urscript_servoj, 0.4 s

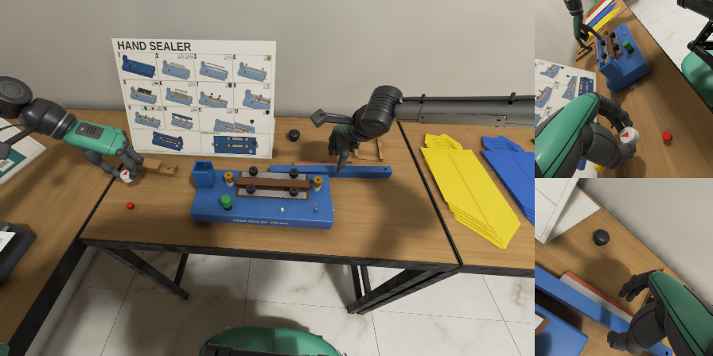R joints 105 40 -116 96 64 -52 66, 573 -141 50, -14 -1 -99, 99 5 -14, 55, tips 15 12 124, 24 82 125, 7 82 125, -10 40 66, -22 40 59. L joints 38 70 -28 87 107 -82 -76, 465 376 82, 0 1 -100, -16 99 1, 20, tips 14 -28 124, 24 -64 125, 6 -64 125, -10 -42 56, -22 -41 51. Torso joints 213. Base. Head 4 43. Camera 151 7 495, 61 6 -79, 8 -100 -1
servoj([1.8409, 0.7055, -2.0269, 1.6821, 1.1127, -0.9091, 1.1568]) # right
rq_move(108) # right
set_thumb([0.015, 0.012, 0.124]) # right
set_index([0.024, 0.082, 0.125]) # right
set_middle([0.007, 0.082, 0.125]) # right
set_ring([-0.010, 0.040, 0.066]) # right
set_little([-0.022, 0.040, 0.059]) # right
servoj([0.6587, 1.2140, -0.4851, 1.5215, 1.8746, -1.4240, -1.3334]) # left
rq_move(201) # left
set_thumb([0.014, -0.028, 0.124]) # left
set_index([0.024, -0.064, 0.125]) # left
set_middle([0.006, -0.064, 0.125]) # left
set_ring([-0.010, -0.042, 0.056]) # left
set_little([-0.022, -0.041, 0.051]) # left
set_torso([0.213])
set_base([0.000, 0.000, 0.0000])
set_head([0.0774, 0.7456])

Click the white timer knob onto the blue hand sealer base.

servoj([1.8405, 0.7048, -2.0269, 1.6809, 1.1130, -0.9088, 1.1563]) # right
rq_move(107) # right
set_middle([0.007, 0.083, 0.125]) # right
set_little([-0.021, 0.040, 0.059]) # right
servoj([0.5921, 1.2871, -0.4552, 1.8487, 1.8806, -1.2985, -1.0638]) # left
rq_move(239) # left
set_thumb([0.016, -0.045, 0.119]) # left
set_index([0.023, -0.054, 0.122]) # left
set_middle([0.006, -0.056, 0.122]) # left
set_ring([-0.011, -0.042, 0.056]) # left
set_little([-0.021, -0.041, 0.051]) # left
